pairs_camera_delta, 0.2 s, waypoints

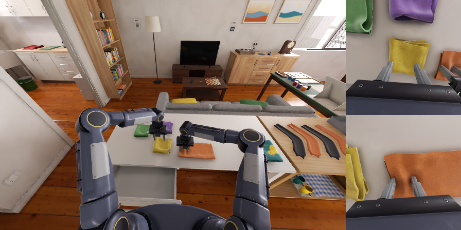R 80 246 822, 0 75 66, 100 3 -4, 40. L -93 166 807, 0 75 66, 100 4 -4, 54. Base. Camera 1597, 0 -75 -66

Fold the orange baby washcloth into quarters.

R: position x=+1 y=+3 z=+2 rotation rx=-0.1 ry=+0.0 rz=+0.0 grip=-10 | L: position x=+0 y=+0 z=+0 | base forward=+0 left=+0 turn_left=+0.0
